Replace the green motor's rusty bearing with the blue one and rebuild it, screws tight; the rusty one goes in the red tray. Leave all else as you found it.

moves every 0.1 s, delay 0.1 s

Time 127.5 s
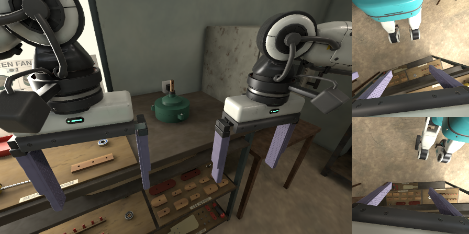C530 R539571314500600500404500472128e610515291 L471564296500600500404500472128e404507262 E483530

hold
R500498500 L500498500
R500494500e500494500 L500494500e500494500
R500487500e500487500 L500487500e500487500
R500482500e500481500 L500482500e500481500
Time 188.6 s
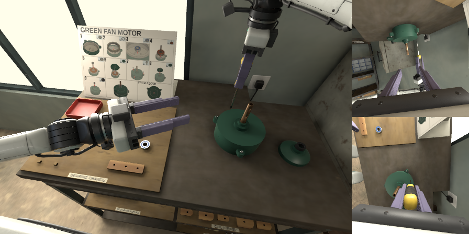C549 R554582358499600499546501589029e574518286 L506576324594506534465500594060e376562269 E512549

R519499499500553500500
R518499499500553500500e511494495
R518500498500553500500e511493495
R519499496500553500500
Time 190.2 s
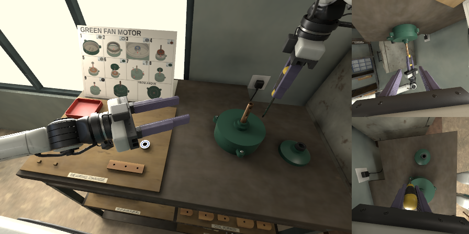C549 R581586349500600500451500413029e595508275 L506576324594506534466500594060e375562270 E512549

R500509500500526500500
R500504500500513500500
hold
hold
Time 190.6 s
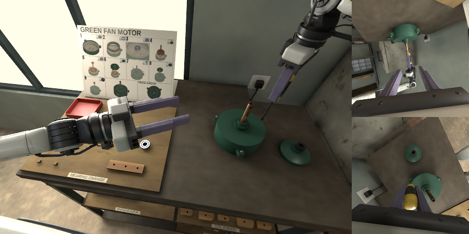C549 R581589348500600500425500434029e596510276 L506576324594506534465500594060e375562270 E512549

R500500500500500500500
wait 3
R499503500
R499506500
R499508500
R500507500501496500500
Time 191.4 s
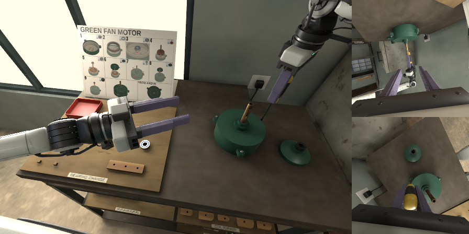C549 R581591348500600500425500434029e596511276 L506576324594506534465500594060e375562269 E512549

R500504500501475500500
R500503500500453500500
R500503501500443500500
R500503500500441500500
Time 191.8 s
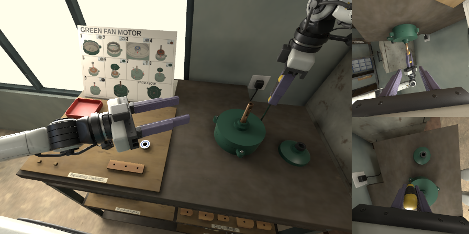C549 R581592349501600500462501407029e597513276 L506576324594506534465500594060e376562270 E512549

R500502500500440500500
R500502500500440500500
R500502500500440500500
R500502500500440500500e502503500
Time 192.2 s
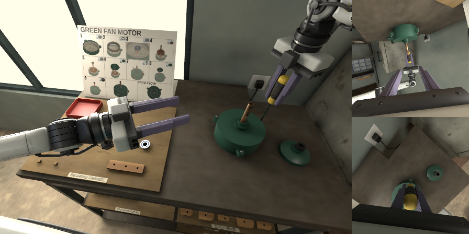C549 R581592349501600501548500413029e598515276 L506576324594506534465500594060e376562270 E512549

R500502500500440500500 L500500500
R500502500500440500500
R501502500500440500500
R501502500500440501500
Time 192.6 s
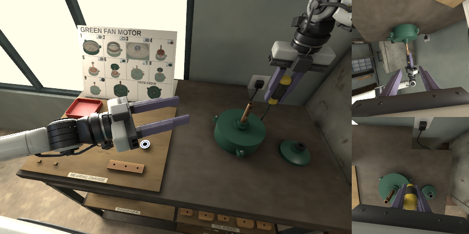C549 R581592348500600501599500483029e599517276 L506576324594506534466500594060e376562270 E512549

R500502500500440500500
R500502500500440500500
R500502500500441500500
R500502500499441500500e499502500
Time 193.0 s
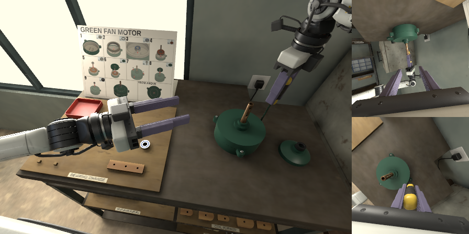C549 R581592348500600500575500566029e600520276 L506576324594506534466500594060e376562270 E512549

R500502500499440500500
R500502500500440500500
R500502500500440500500
R501502500500440500500
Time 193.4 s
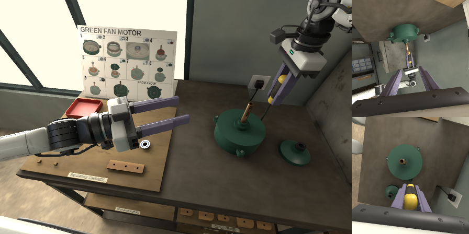C549 R581592348500600500495500600029e600521276 L506576324594506534465500594060e375562270 E512549

R501502500499440500500
R501502500499440500500
R500502500500440500500
R500502500500445500500e501500499
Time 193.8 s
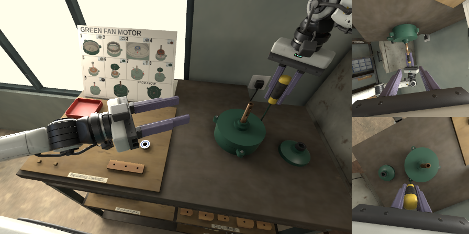C549 R581591348500600500413501549029e601523276 L506576324594506534465500594060e376562270 E512549

R500502500500465500500
hold
hold
hold
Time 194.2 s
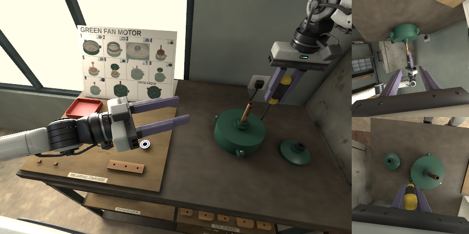C549 R581592348501600500402501521029e600523276 L506576324594506534465500594060e376562270 E512549

R500498500
R500494500500504500500
R500494500500524500500
R500497500500547500500
R500500500500557500500
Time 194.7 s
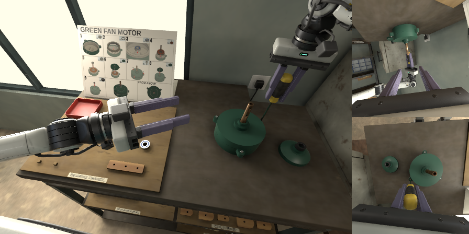C549 R581590348501600500410501544029e600522276 L506576324594506534466500594060e375562270 E512549

R499500500500559501500
R499500500500559501500
R500499500500559500500
R500499500500559500500e499493499
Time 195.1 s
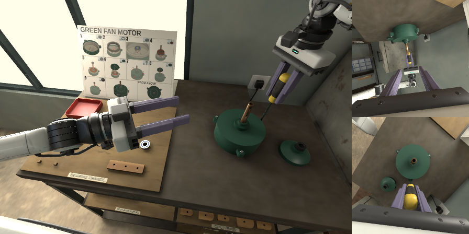C549 R581590348500600499478501597029e600521276 L506576324594506534466500594060e375562269 E512549

R500500500500559500500
R500500500500559500500
R500500500501560500500
R500499500501560500500
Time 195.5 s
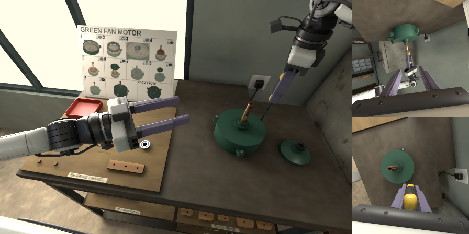C549 R581590348499600500562501579029e600519276 L506576324594506534465500594060e375562269 E512549

R500499500500559500500
R500500501500559500500
R500500501500559500500e497493500
R500500500500559500500
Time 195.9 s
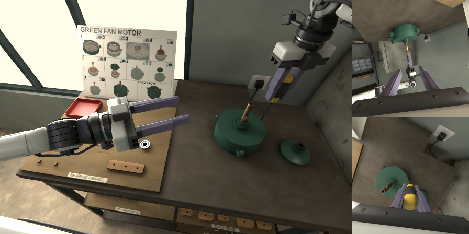C549 R581590349500600501600500501029e600518275 L506576324594506534465500594060e375562269 E512549

R500499500500560500500
R500500500500560500500
R500500500500559500500
R500500499500559500500
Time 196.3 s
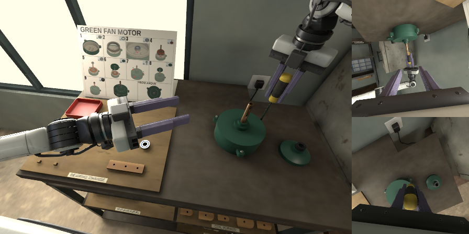C549 R581590349500600501563501423029e599515275 L506576324594506534465500594060e375562269 E512549

R500499499500559500500
R500499500500560500500e495492501
R500500500500556500500
R500504500500534500500
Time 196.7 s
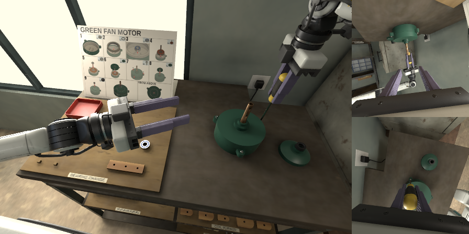C549 R581590349501600501480501402029e597513276 L506576324594506534465500594060e375562269 E512549

R500507500500508500500
R500505500500477500500
R500502500500453500500
R500502500500443500500
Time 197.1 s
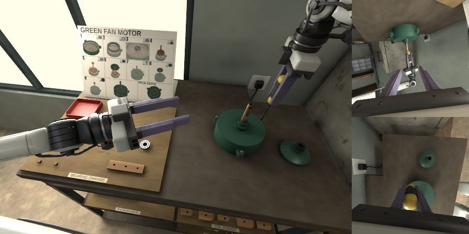C549 R581592349501600501485501401029e597513276 L506576324594506534465500594060e376562270 E512549

R500502500500441500500
R500502500500440500500
R500502500500440500500
R500502500500440500500
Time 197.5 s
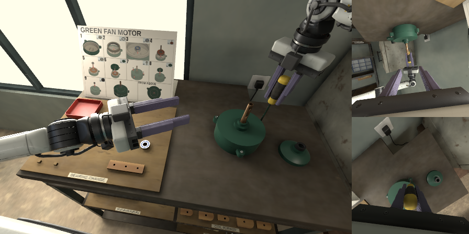C549 R581592349501600501567500426029e599516276 L506576324594506534466500594060e376562270 E512549

R500502500500440501500e502504500
R500502501500440501500
R500502500500440500500
R500502500500440500500
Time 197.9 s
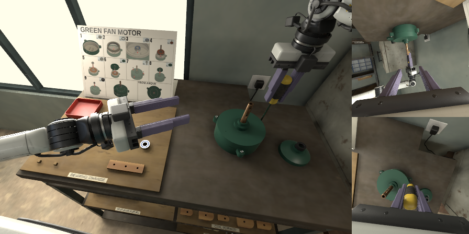C549 R581591349500600500600500506029e599518276 L506576324594506534466500594060e375562270 E512549

R500502500500440500500
R500502500500441501500
R500502500500441501500
R500502500500440500500
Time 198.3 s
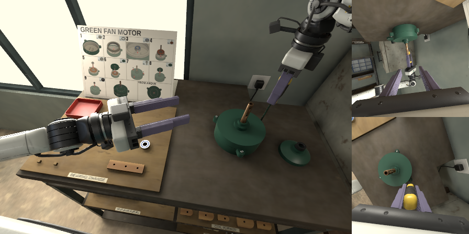C549 R581591348500600500558500581029e600520276 L506576324594506534466500594060e375562270 E512549

R499502500500440500500e499501502
R500502500499440500500
R500502500499440500500
R500502500499440501500
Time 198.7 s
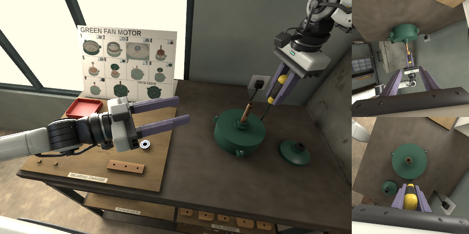C549 R581591348501600500462501593029e600521276 L506576324594506534465500594060e376562270 E512549

R500502500499440501500
R500502500500440500500
R500502500500444500500
R500502500500465500500
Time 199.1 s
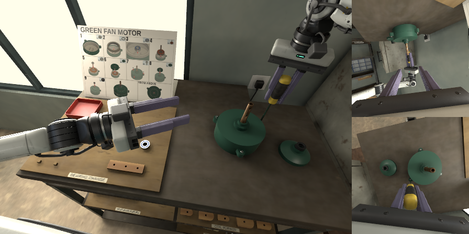C549 R581591349501600500408501540029e600523276 L506576324594506534465500594060e376562270 E512549

hold
R500502500500498500500
hold
hold
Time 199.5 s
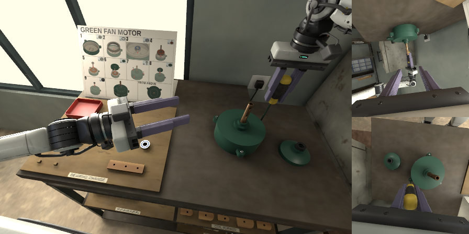C549 R581591349501600500402501520029e600523276 L506576324594506534466500594060e375562270 E512549

R500498500
R500494500500504500500
R500494500500525500500
R500497500500548500500e498495500
R500500500500558500500
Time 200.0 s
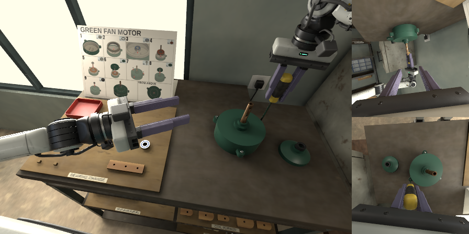C549 R581590348501600499416501554029e600522276 L506576324594506534466500594060e375562270 E512549

R500499500500559501500
R500500500500559501500
R500500500500559500500
R499500500500559500500e499493499
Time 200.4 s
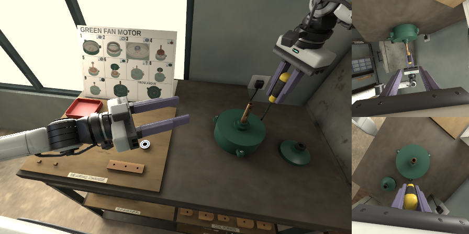C549 R581590348500600499478501597029e600521276 L506576324594506534466500594060e375562269 E512549

R499499500501559500500
R500499500501559500500
R500500500500559500500
R500500500500560500500
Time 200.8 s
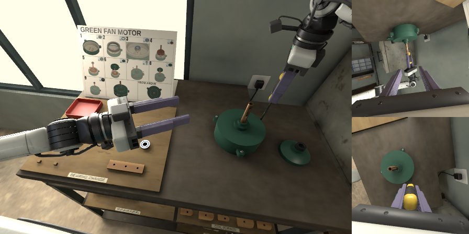C549 R581590348499600500562500579029e600519276 L506576324594506534466500594060e375562270 E512549

R500499501500560500500
R500499500500559500500
R500500500500559500500
R500500500500559500500e498493499
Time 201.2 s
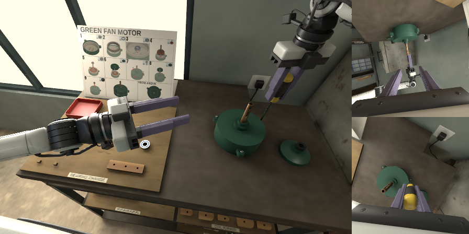C549 R581590349500600500600500501029e599518276 L506576324594506534465500594060e375562269 E512549

R500500500500559500500
R500499500500560500500
R500500500500560500500
R501500500500559500500
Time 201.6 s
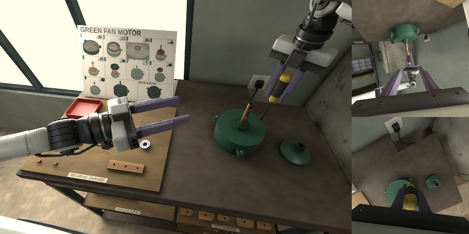C549 R581590349500600501563501423029e599515276 L506576324594506534465500594060e375562269 E512549

R500500500500559500500
R500499500500560500500
R500500500500555500500e495493501
R500504500500534500500
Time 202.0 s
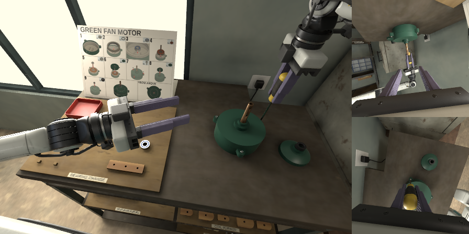C549 R581590349500600501480501402029e598513276 L506576324594506534465500594060e375562269 E512549

R500506500500508500500
R500505499500478500500
R500502500500453500500
R500502500500442500500
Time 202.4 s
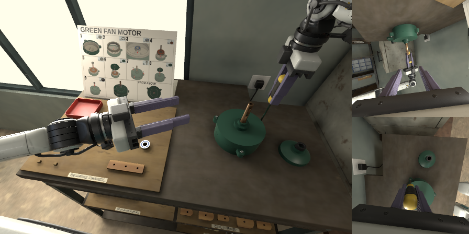C549 R581591349501600501485501401029e597513276 L506576324594506534465500594060e376562270 E512549

R500502500500441500500
R500502500500441500500
R500502500500440500500
R500502501500440500500
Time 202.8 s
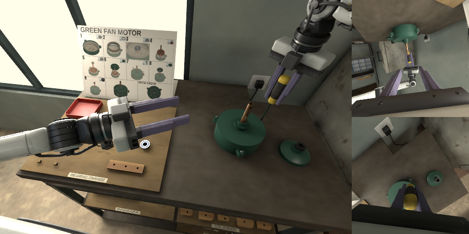C549 R581591349501600501567500426029e599516276 L506576324594506534466500594060e375562270 E512549

R500502501500441501500e501503500
R500502500500441501500
R500502500500440500500
R500502500500440500500
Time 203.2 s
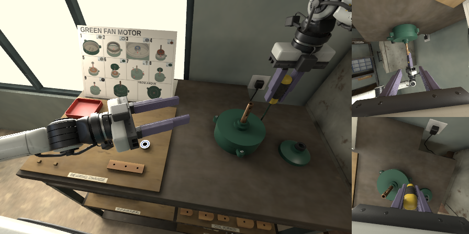C549 R581591349500600500600500506029e599517276 L506576324594506534465500594060e375562270 E512549

R500502500500441501500
R500502500500441501500
R500502500500440500500
R499502500500440500500
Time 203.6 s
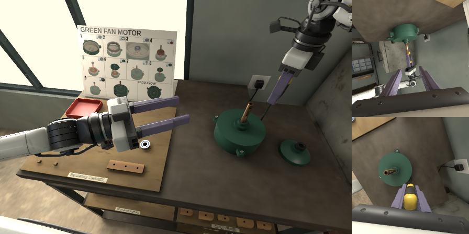C549 R581591348500600500558500581029e600520276 L506576324594506534466500594060e375562270 E512549

R500502500500440501500
R500502500499440501500e499502501
R500502500499441500500
R499502500500441500500
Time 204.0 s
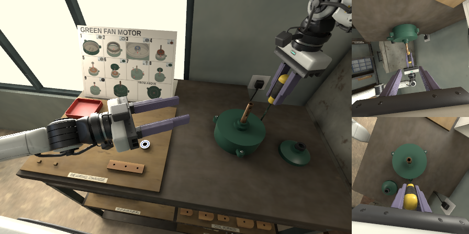C549 R581591349500600499472501596029e600521276 L506576324594506534465500594060e375562270 E512549

R500502500500440500500
R500502500499440500500
R500502500499445500500
R500502500500466500500
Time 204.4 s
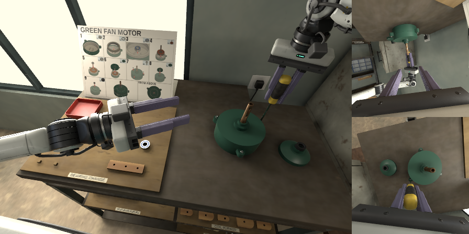C549 R581591349501600499408501539029e600523276 L506576324594506534465500594060e375562270 E512549

R500502500500487500500
hold
hold
R500498500
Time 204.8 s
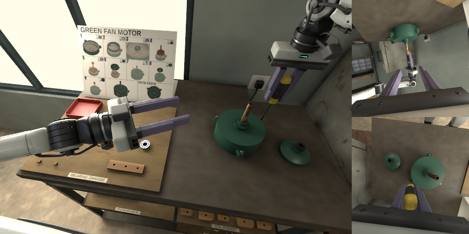C549 R581591349501600500402501519029e600523277 L506576324594506534465500594060e376562270 E512549

R500494500500505500500
R500494500500526500500
R500497499500548500500
R500500500500557500500e499494498
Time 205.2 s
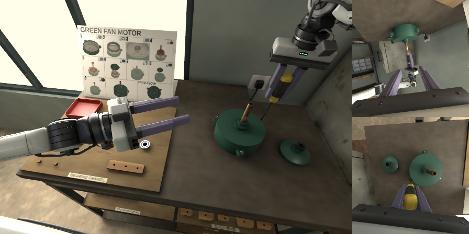C549 R581590349501600499410501544029e600522277 L506576324594506534466500594060e376562270 E512549

R500500500500559501500
R499499500500559501500
R500499500500559500500
R500500500500559499500
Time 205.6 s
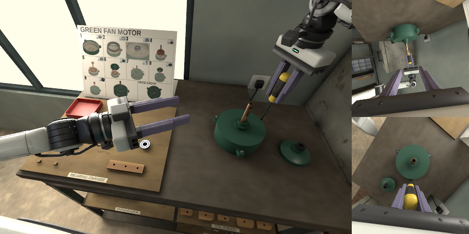C549 R581590348499600499477501597029e600520276 L506576324594506534466500594060e375562269 E512549

R500500500501559500500
R500500500501559500500
R500499500500560500500
R499500501500560500500e497493500
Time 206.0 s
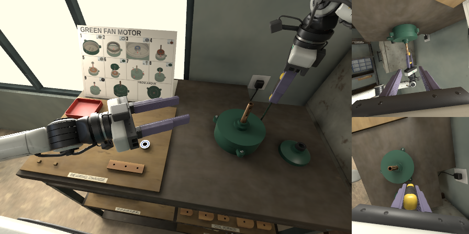C549 R581590348500600500562500579029e600519276 L506576324594506534466500594060e375562270 E512549

R500500501500559500500
R500499500500559500500
R500499500501559500500
R500500500501559500500
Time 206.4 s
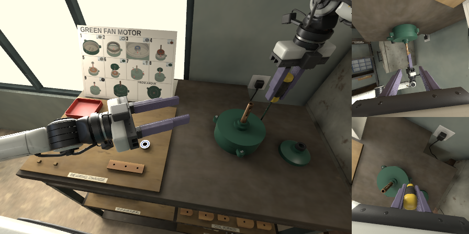C549 R580590349500600500600500501029e599517276 L506576324594506534465500594060e375562269 E512549

R501500500500560500500
R500500500500560500500
R500500500500559500500e496492500
R500499500500559500500
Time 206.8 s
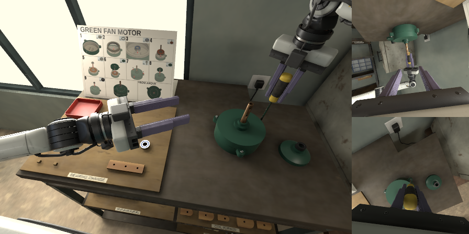C549 R581590349500600501563501423029e599515275 L506576324594506534465500594060e375562269 E512549

R500499500500560500500
R500500499500560500500
R500501499500555500500
R500503500500534500500
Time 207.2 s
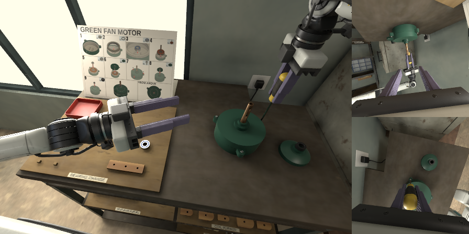C549 R581590349501600501480501402029e597513276 L506576324594506534465500594060e375562269 E512549

R500506500500508500500
R500505500500477500500
R500502500500453500500
R500502500500443500500
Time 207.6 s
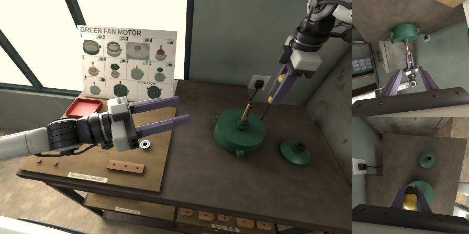C549 R581591349501600501485501401029e597513276 L506576324594506534466500594060e375562270 E512549

R500502500500441500500
R500502500500441500500e502504501
R500502501500440500500
R500502500500440500500
